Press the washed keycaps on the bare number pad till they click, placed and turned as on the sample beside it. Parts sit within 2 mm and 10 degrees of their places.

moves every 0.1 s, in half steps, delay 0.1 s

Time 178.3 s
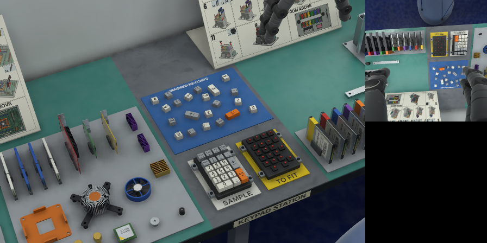C546 R558694511500600500405500469152t500408677i515590678m485590678e665602491

R499498497
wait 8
R497496496
R491496491e495494497
R486498484501498498500e488482492
R475498474e480470486
R465496463500496500500e472460480
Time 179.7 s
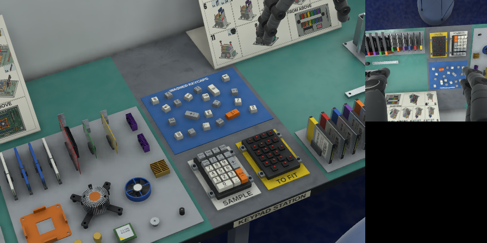C546 R557694510501600500405501469152t500408677i515590678m485590678e663600490

R456498454500494500500e465450472
R453500450502494501500e460444464
R451508449500494500500e458456473
R450524448499494502500e458486495
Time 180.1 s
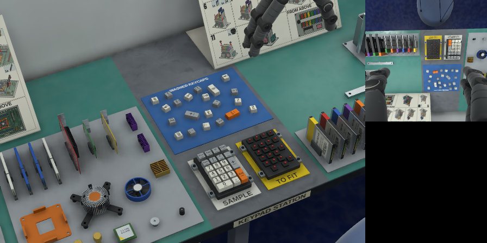C546 R547695499501600501406501465152t500408677i515590678m485590678e651586482

R448552448499494502500e456518521
R448576448499494502500e449536535
R451590449499494502500e447546541
R458598450499494502500e447552541
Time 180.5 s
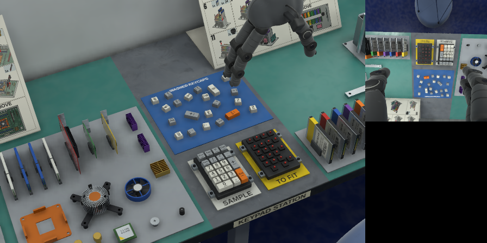C546 R537706490501600501408501461152t500408677i515590678m485590678e642588485

R466600461499494502500e451558541
R474602472e456562541
R484596483501498503500e466562537
R492584489e473558531
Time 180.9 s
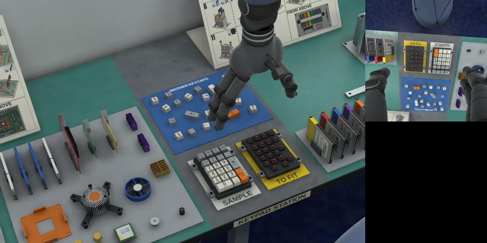C546 R529731481501600500409501458152t500408677i515590678m485590678e627603495

R496558494e487542522
R498532495
R500512496
R500502496
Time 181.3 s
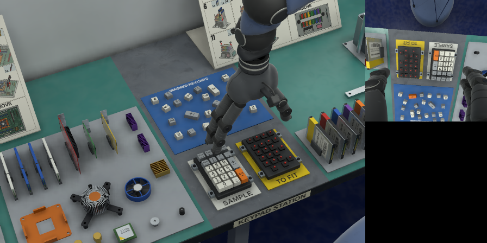C546 R529742480501600500410501457152t500408677i515590678m485590678e625608497

hold
hold
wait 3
R498496495
hold
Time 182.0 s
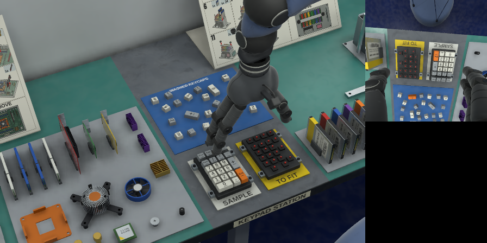C546 R529743480500600500410500457152t500408677i515590678m485590678e625608498

hold
hold
R494498508t500505500i500495500m500495500
R489496522
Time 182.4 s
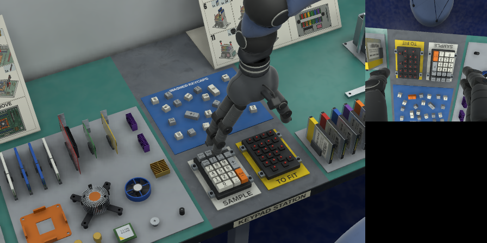C546 R528743480500600500410500457152t500408677i515590678m485590678e625608498

R480496546i500496500m500496500
R469498572t500504500i500496500m500496500e483508503
R461500592t500504500i500496500m500496500e472510502
R457498601e467516504
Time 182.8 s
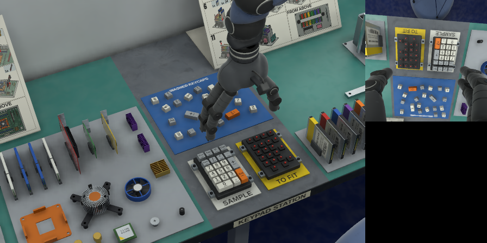C546 R523743493500600500410500457146t500415677i515583679m485583679e623609498

R457496601t500502501e462518504
R457494597t500512503i500491502m500491502e458516504
R461494592t500502500i500498500m500498500e456516503
R466498579t500509502i500492502m500492502e457518501
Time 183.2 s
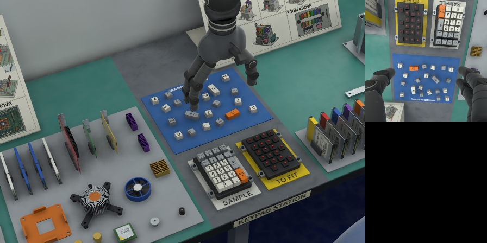C546 R513742515501600499410500457132t500423679i515577679m485577679e615612498

R475498555t500494498i500505499m500505499
R483496530
R491494513
Ri500502499m500502499
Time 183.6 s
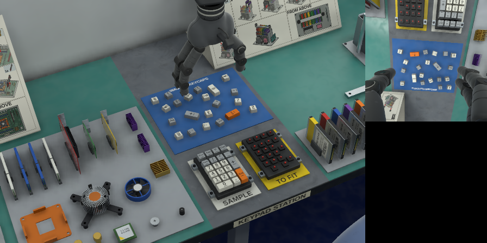C546 R508742526500600500410500457138t500419677i515580679m485580679e608614498

hold
hold
R492498498500506500500t500506500i500497500m500497500
R483498503500516500500t500513500i500489500m500489500
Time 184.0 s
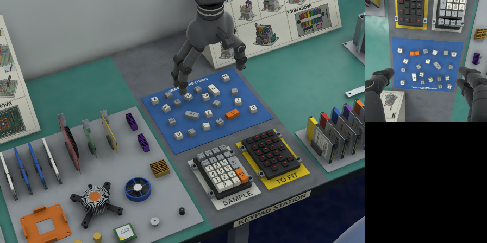C546 R508742527500600500409500458140t500418677i515581678m485581678e608615498

R471500508501530498500i500489500m500489500
R460500509501542498500i500489500m500489500
R452504512500554500500t500504500i500489500m500489500e455536505
R446510514502560501500t500504500i500489500m500489500e451542505
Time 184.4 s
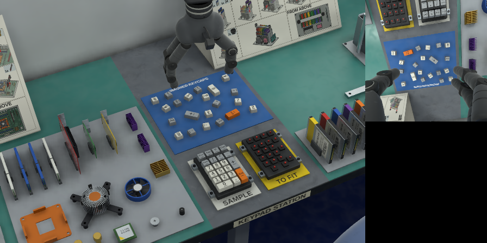C546 R501742529501600500401501483115t500431677i515568678m485568678e602619499

R443524516502562501500t500505500i500489500m500489500e442556505
R440534517502562501500t500507500i500489500m500489500e438562503
R440544517502562501500t500508500i500489500m500489500
R440548517502562501500t500509500i500489497m500489497
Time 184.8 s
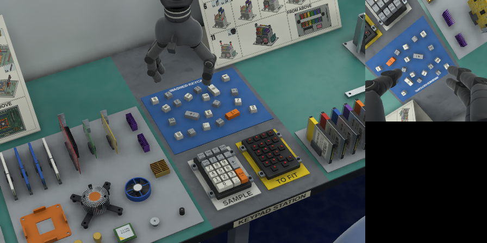C546 R488749533501600500405501531095t500437677i515554678m485554678e590629499

R443552516502562501500t500509500i500488492m500488492
R444554515502560501500t500508499i500488486m500488486
R449554513503554499500t500508500i500488485m500488485
R454550513503548499500t500511492i500489490m500489490e436562480
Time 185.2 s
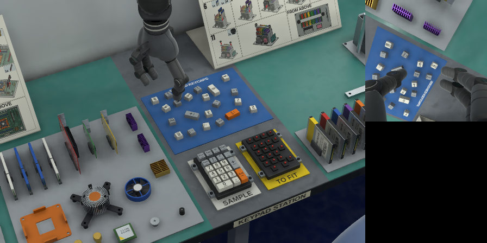C546 R476761537501600499430501571068t500447677i515538668m485538668e577645498

R467542513504534502500t500512488i500490495m500490495
R482536509504518502500t500512484i500491499m500491499
R494526504502508501500t500511488i500494499m500494499
R497514501t500509493i500494499m500494499
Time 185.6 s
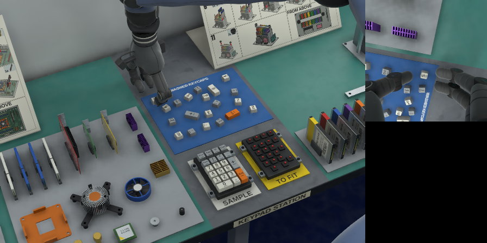C546 R470771540501600500448501585039t500464661i515526660m485526660e566657495

Rt500507498i500496500m500496500
R500500496t500505500
Rt500505500i500499500m500499500
Rt500503500
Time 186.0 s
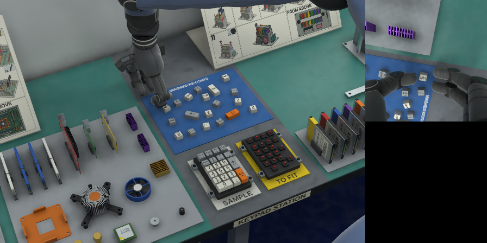C546 R470772540500600500448500585028t500471659i515522660m485522660e566658495

Rt500505498i500497498m500497498
R502500496500498500500t500501500i500499500m500499500
R504502493500496500500t500505498i500496498m500496498
R504504493t500501501i500501501m500501501
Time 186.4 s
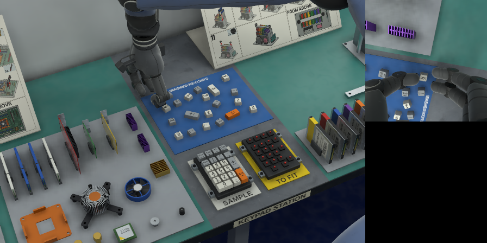C546 R470772540500600500447500585023t500475658i515520659m485520659e567658495

R502504496t500501501
R501510498
R501516498
R501510498i500501500m500501500
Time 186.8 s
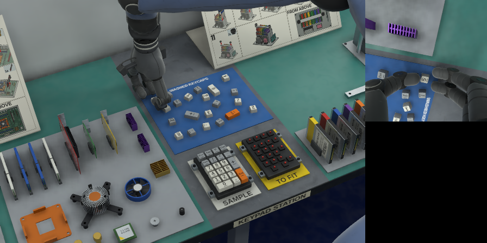C546 R470776540501600500446500584022t500477659i515521660m485521660e567660496

hold
hold
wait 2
R500496496
R500496496500502500500
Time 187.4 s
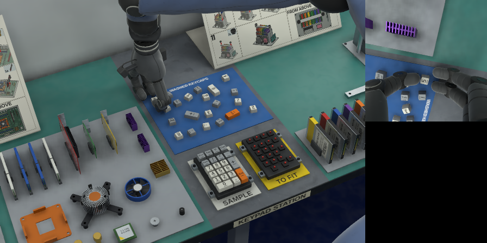C546 R470776540500600500446500584023t500477659i515522660m485522660e567660496

R500496496
hold
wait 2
Rt500505500i500495500m500495500
hold
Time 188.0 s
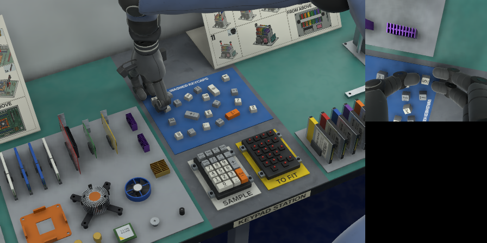C546 R470776539500600500447500585023t500477659i515522660m485522660e567660496

Rt500505500i500495500m500495500
Rt500504500i500495500m500495500
Ri500495500m500495500
Rt500503500i500495500m500495500
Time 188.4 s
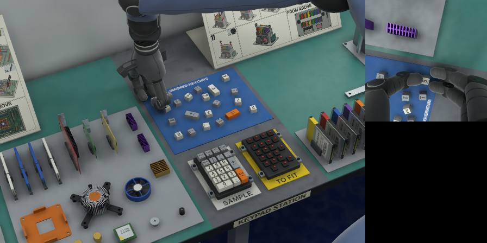C546 R470776539500600500447500585011t500482659i515516660m485516660e567660496

Rt500499500i500495500m500500499
Ri500495500m500500499
Ri500495500
Rt500503498i500500499m500498499
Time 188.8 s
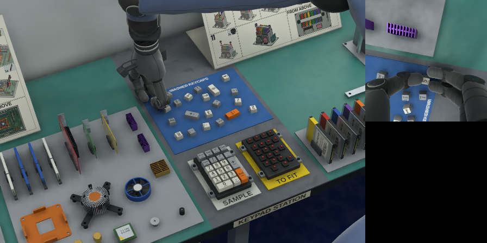C546 R470776539500600500447500585008t500482659i515510660m485515660e567660496

Rt500505498i500500499m500496499
Rt500501500m500500501
Rt500502499i500498500m500498499
R499494497t500504498i500496499m500496498
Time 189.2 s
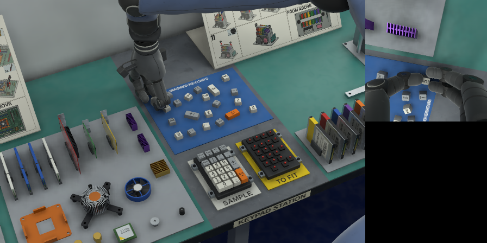C546 R470776539500600500447500585007t500483659i515509659m485515660e567660496

R500488496
R500478496
R499468497
R504464495500494500500i500499500m500495498
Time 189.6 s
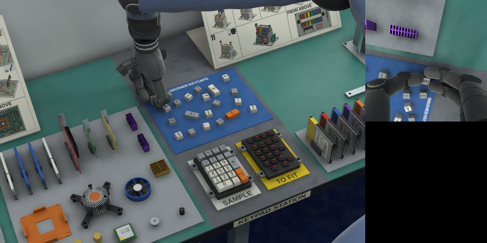C546 R470773539500600500447500585005t500483659i515505659m485516661e568658496

R512466490500486500500e511472501
R526470479500468500500
R542476465501448498500
R560486456500430500500
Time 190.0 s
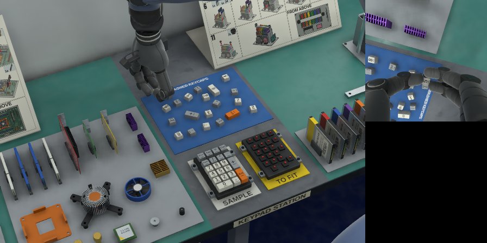C546 R473766537500600500436500577004t500484659i515505658m485516661e572651497

R571494450498418499500e571454519
R577498449498412499500e567448513
R572498444498408499500e559448507
R570498443496408498500
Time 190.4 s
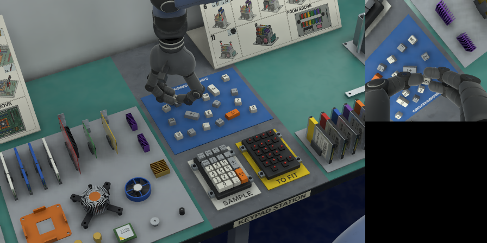C546 R488765527500600501404500528004t500484659i515504658m485516661e588639501

R569498445497408496500
R570498448498408499500e548452497
R570498448498408499500e546450493
R568496449498410499500e540454491
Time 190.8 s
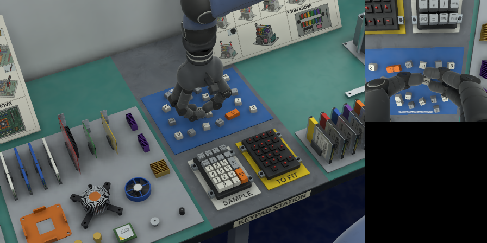C546 R504765515500600501409501458004t500484659i515504658m485516661e601627502

R569498447498410499500e538456490
R571500446499410497500m500494497e538458490
R573500442499408497500e537460487
R571498441498408499500e537460485
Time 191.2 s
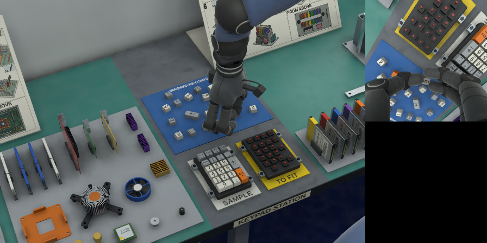C546 R520765504500600501457501410004t500484659i515504658m485516661e611616499

R570496443498410499500e535460484
R567496450498416499500e546484498
R560500456499424497500e566528524
R546504469499440497500e564544529
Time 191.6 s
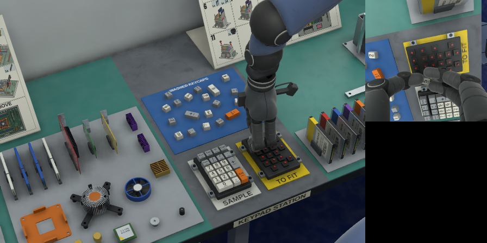C546 R537765492499600501525501403004t500484659i515504658m485516661e620607496

R530504479498462499500
R513500486498480499500
hold
hold
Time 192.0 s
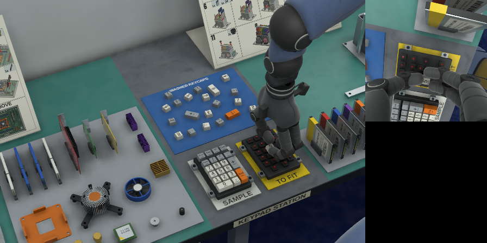C546 R545766488499600500555501417004t500484659i515504658m485516661e629612500

hold
hold
R499502497
R497506496500502500500
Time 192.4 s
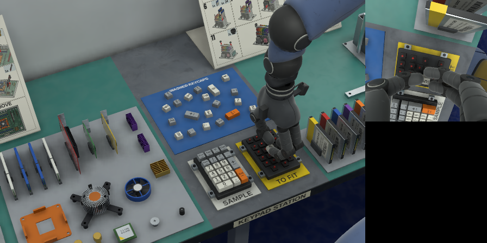C546 R545766487500600500555500417004t500484659i515504658m485516661e629612500

R497510496
R497510496
R499510497
R499510497
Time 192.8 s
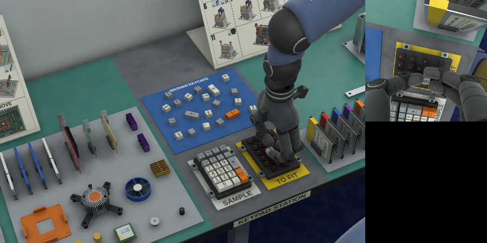C546 R544768487500600500555500416004t500484659i515504658m485516661e628614501

R499506497
hold
hold
R499502497
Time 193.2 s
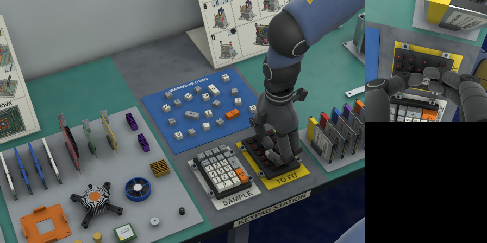C546 R544770487500600500555500416004t500483659i515504658m485515661e628615501

R499506497
hold
hold
Rt500503500m500496498
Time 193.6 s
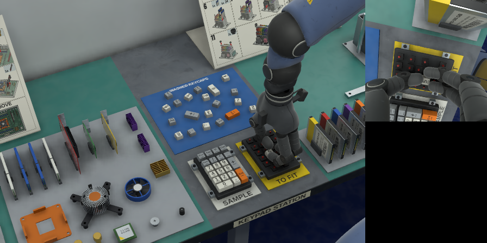C546 R544770487500600500555500416004t500483658i515504658m485516660e628616501

R499502497t500501500m500498499
Rt500499500i500501500m500501500
R499500497t500497500i500503500m500502500
R499494497t500496500i500504500m500504500
R499488497t500494500i500510500m500506500
R499480497t500498500i500512501m500502500
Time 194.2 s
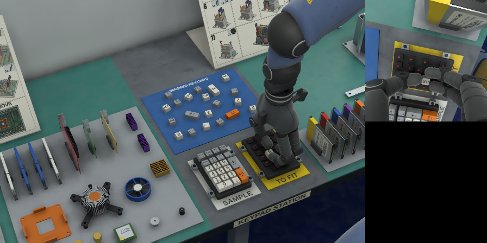C546 R544770487500600500555500416012t500479658i515509658m485519660e628615501

R497476496i500510501
R497484496i500506501
R499494497i500503501
hold
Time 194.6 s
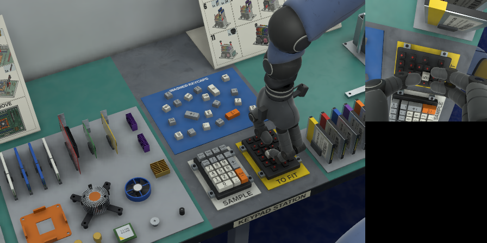C546 R544767487500600500555500416018t500479658i515518659m485520660e629613500

hold
R503498479494500495500
R504500464488500492500e484502501
R503504472492500494500e486504502
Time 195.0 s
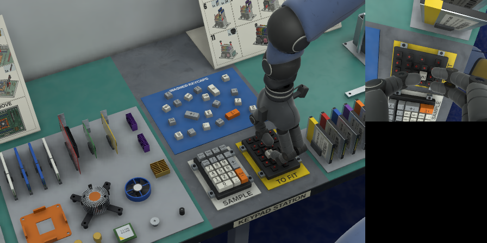C546 R545767483503600496555495416018t500479658i515519660m485519660e627613500

R499508488
R499510497
R500508500
R500504500
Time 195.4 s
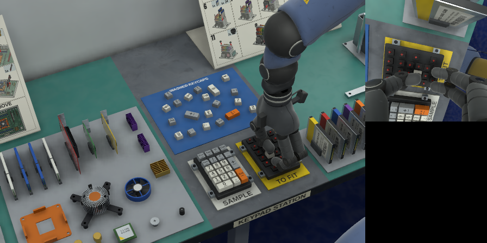C546 R545769482504600494555493417018t500479658i515519660m485519660e626614501

hold
Rt500499502
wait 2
R500492496502500501500
R499484497504500502500t500498502
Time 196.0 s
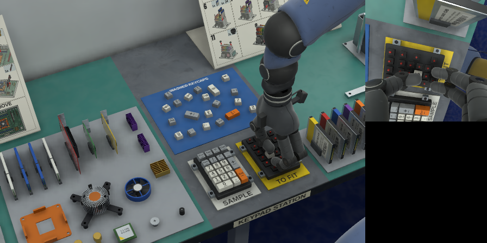C546 R545768482503600495555494417018t500479658i515519660m485519660e626614501

R494476508505500503500t500499501
R488476521507500504500
R477484542505500503500t500500499
R467496562504502502500
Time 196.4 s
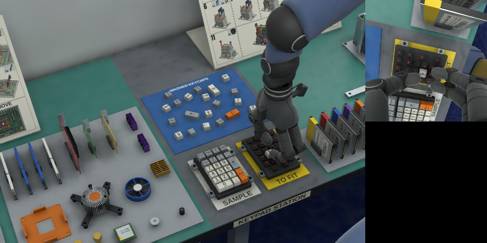C546 R543765486501600499555499416019t500478659i515519660m485519660e628612500

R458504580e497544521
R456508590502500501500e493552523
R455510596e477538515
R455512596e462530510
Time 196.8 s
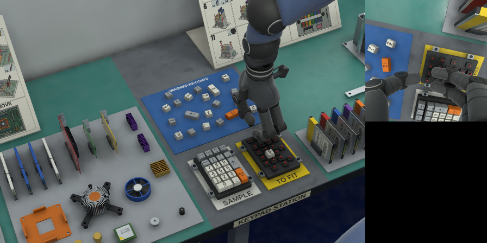C546 R534766505500600499554499416018t500478658i515519660m485519660e626619503

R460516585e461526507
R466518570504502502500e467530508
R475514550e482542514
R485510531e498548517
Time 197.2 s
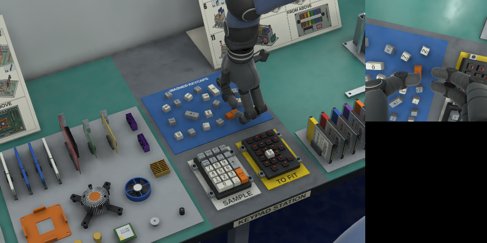C546 R526770523500600500554499416019t500478658i515519660m485519660e617624504

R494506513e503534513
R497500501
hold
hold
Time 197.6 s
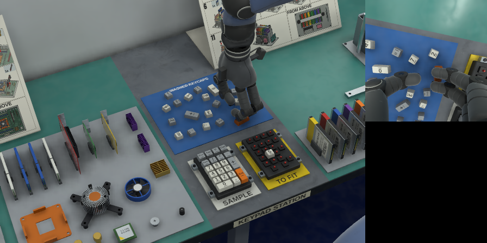C546 R525771526500600500554500416019t500478658i515519660m485519660e618630506

hold
hold
R485496499
R467496499
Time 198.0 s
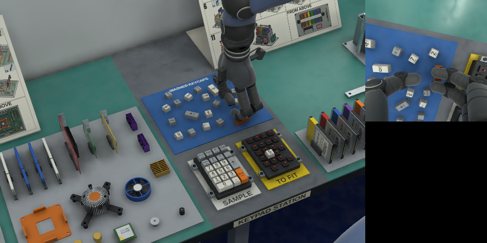C546 R523771526500600501554501416019t500478658i515519660m485519660e617630506

R436496504
R408494510500502500500
R385496512501504498500
R374498512e376530475
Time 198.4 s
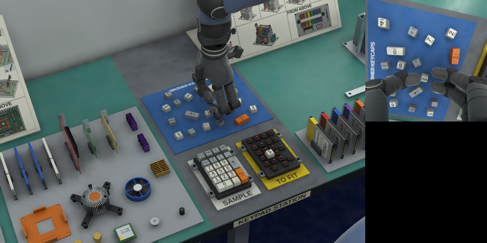C546 R508771527500600500553500415019t500478658i515519660m485519660e606633505

R377498511502502501500e381532470
R395498511e399532470
R429502508502502501500e429526476
R460500505
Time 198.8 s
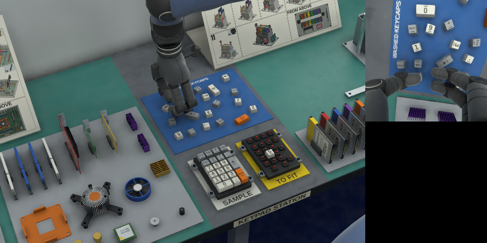C546 R483771530501600500552499414019t500478658i515519660m485519660e581639498

R483498503
R494498499
hold
hold
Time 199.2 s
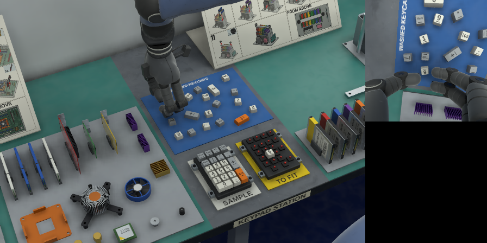C546 R479771530501600500551500414019t500478658i515519660m485519660e575640496

R498504499
R497512501
R498518499
R499518497
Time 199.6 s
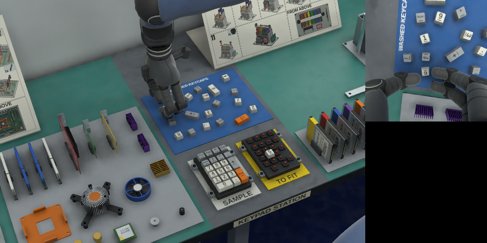C546 R479773531500600500551500414019t500478658i515519660m485519660e574641496

hold
R498500499
hold
hold
R499496497t500504500i500496500m500496500
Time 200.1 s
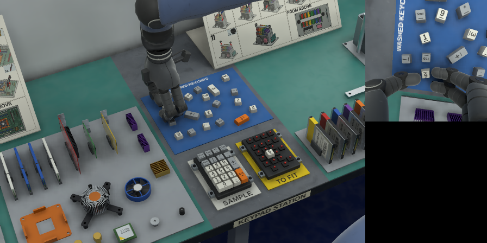C546 R479776531500600500551500414019t500478658i515519660m485519660e574643496

Rt500505500i500495500
Ri500495500m500495500
Rt500504500i500495500m500495500
Rt500499500i500499500m500495500
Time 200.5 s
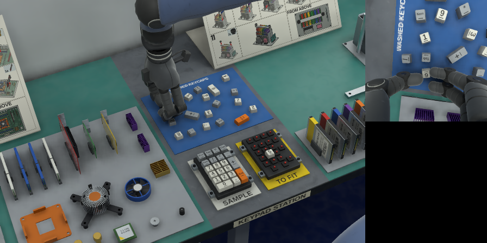C546 R479775531500600500551500414010t500483659i515515660m485514660e574643496

Rm500495500
Ri500500499m500495500
Rt500499500m500495500
Rt500502499i500498499m500500499
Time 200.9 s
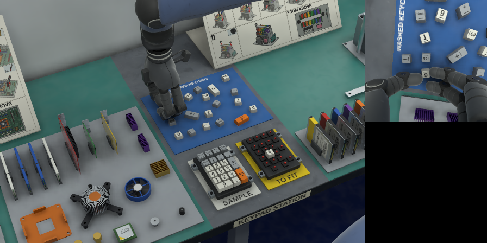C546 R479776531500600500551500414008t500482658i515515660m485509660e574643496

Rt500504500i500497500m500498500
Rt500506500i500495500
Rt500501499i500499499m500499500
R499494497t500503498i500497498m500499499
